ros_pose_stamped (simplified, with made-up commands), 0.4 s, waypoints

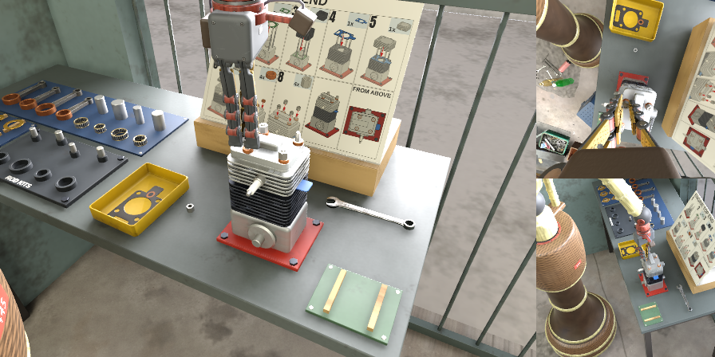R 529 168 227, 0 0 -100, 53 85 0, 12. Camera 403 -329 542, 24 75 -62, 95 -31 -1
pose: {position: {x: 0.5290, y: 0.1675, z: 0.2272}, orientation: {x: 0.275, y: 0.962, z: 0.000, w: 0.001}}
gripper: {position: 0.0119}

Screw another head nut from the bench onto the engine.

pose: {position: {x: 0.5293, y: 0.1676, z: 0.2256}, orientation: {x: 0.613, y: 0.790, z: 0.000, w: 0.002}}
gripper: {position: 0.0075}
